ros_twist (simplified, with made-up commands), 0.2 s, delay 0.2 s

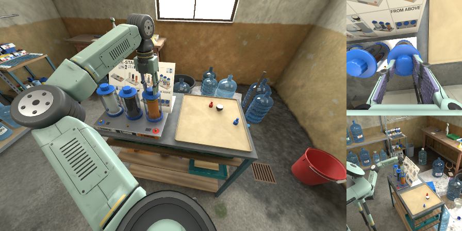R 759 33 226, 0 -1 -100, -42 -91 0, 40. Camera 237 -10 556, 70 -9 -70, -12 -99 0

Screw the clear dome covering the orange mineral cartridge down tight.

twist: {linear: {x: -0.001, y: 0.000, z: -0.002}, angular: {x: 0.01, y: 0.02, z: -2.04}}
gripper: {position: 0.035}
